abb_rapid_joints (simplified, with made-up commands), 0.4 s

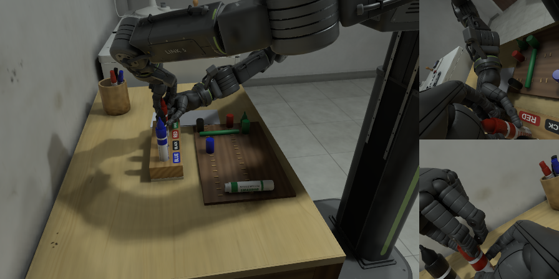R joints 17 18 -48 88 -34 -26 140, 565 11 828, 47 82 -33, 87 -50 -1, 7, tips 13 25 104, 13 52 106, 6 37 53, -8 35 47, -18 35 43. L joints 75 16 -92 54 122 -68 -103, 565 16 870, 16 -13 -98, 59 81 -1, 18, tips 13 -22 104, 21 -52 106, 6 -54 105, -8 -34 48, -18 -34 44. Torso joints 734. Base. Camera 555 682 1195, -13 -83 -54, -99 16 -1
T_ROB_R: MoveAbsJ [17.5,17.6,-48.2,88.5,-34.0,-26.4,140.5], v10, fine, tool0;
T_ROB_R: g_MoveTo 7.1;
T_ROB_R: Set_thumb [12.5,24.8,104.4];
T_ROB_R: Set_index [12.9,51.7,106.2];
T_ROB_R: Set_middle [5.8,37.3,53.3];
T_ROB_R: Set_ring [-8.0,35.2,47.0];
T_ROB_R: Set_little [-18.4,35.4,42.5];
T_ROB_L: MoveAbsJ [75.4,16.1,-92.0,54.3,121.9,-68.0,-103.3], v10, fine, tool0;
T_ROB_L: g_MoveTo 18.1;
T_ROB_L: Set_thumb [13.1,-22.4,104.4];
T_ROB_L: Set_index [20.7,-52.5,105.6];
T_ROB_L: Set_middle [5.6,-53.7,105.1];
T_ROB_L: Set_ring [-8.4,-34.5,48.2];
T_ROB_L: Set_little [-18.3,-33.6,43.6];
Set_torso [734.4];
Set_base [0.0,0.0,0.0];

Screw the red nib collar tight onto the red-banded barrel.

T_ROB_R: g_MoveTo 0.0;
T_ROB_R: Set_thumb [14.5,43.1,98.3];
T_ROB_R: Set_index [16.9,30.3,97.4];
T_ROB_R: Set_middle [5.8,37.3,53.1];
T_ROB_R: Set_ring [-8.1,35.4,46.9];
T_ROB_R: Set_little [-18.1,35.5,42.4];
T_ROB_L: MoveAbsJ [84.3,25.1,-108.8,78.6,106.8,-32.5,-33.9], v300, fine, tool0;
T_ROB_L: g_MoveTo 26.6;
T_ROB_L: Set_thumb [13.0,-18.0,104.3];
T_ROB_L: Set_index [20.8,-56.4,105.6];
T_ROB_L: Set_middle [5.6,-58.2,105.1];
T_ROB_L: Set_ring [-8.5,-34.4,48.4];
T_ROB_L: Set_little [-17.5,-33.7,43.5];
